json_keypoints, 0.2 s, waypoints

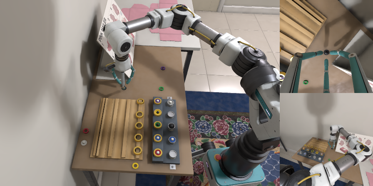R 617 -347 39, -1 -8 -100, -9 -99 8, 28, tips 0 -21 200, 18 10 199, -18 10 199. Camera 651 394 907, -10 -61 -79, -99 14 2
{"arm": {"points": [618.6, -337.4, 158.6, 619.5, -322.6, 37.1, 615.4, -370.6, 40.8], "thumb": [0.0, -20.6, 199.6], "index": [18.0, 10.5, 199.4], "middle": [-17.6, 10.1, 199.5]}}

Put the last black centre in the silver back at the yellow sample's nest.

{"arm": {"points": [619.2, -339.3, 146.6, 619.7, -328.3, 25.4, 616.2, -368.6, 28.5], "thumb": [0.0, -15.6, 197.6], "index": [12.0, 7.5, 197.4], "middle": [-11.5, 7.1, 197.5]}}
